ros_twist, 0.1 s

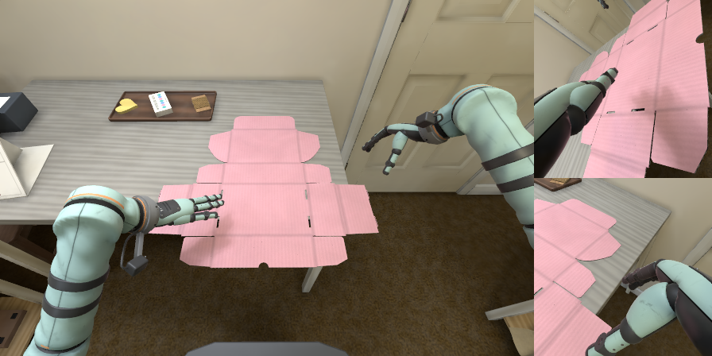R 544 -256 908, -27 45 -85, 96 12 -25, 81, tips 13 -10 103, 18 88 105, 3 90 105. L 397 161 853, 8 -2 -100, -68 73 -7, 22, tips 45 -88 63, 22 -118 84, 4 -126 89. Base. Head 0 43. Camera 155 -1 1334, 61 0 -79, 0 -100 0

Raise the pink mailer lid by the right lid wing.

right_twist: {linear: {x: 0.070, y: 0.011, z: 0.005}, angular: {x: 0.81, y: 0.70, z: -0.59}}
right_gripper: {position: 0.081}
right_thumb: {thumb_x: 0.000, thumb_y: 0.000, thumb_z: 0.000}
right_index: {index_x: 0.000, index_y: 0.000, index_z: 0.000}
right_middle: {middle_x: 0.000, middle_y: 0.000, middle_z: 0.000}
left_twist: {linear: {x: -0.140, y: -0.092, z: -0.100}, angular: {x: -0.18, y: -0.04, z: -0.48}}
left_gripper: {position: 0.023}
left_thumb: {thumb_x: -0.021, thumb_y: -0.001, thumb_z: 0.000}
left_index: {index_x: 0.000, index_y: 0.000, index_z: 0.000}
left_middle: {middle_x: 0.000, middle_y: 0.000, middle_z: 0.000}
cmd_vel: {linear: {x: 0.000, y: 0.000}, angular: {z: 0.00}}
head: {pan: 0.00, tilt: 0.00}
